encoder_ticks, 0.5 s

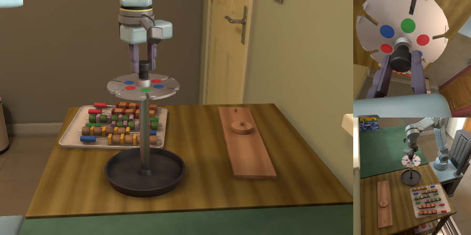R joints 16 17 51 78 -49 112 -126, 480 159 274, 0 0 -100, -84 -54 0, 30. Torso joints 511. Base. Camera 473 -604 510, 11 90 -42, 99 -11 2
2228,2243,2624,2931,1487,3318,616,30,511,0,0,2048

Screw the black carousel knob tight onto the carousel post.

2142,2235,2532,2919,1511,3316,1269,0,510,0,0,2048
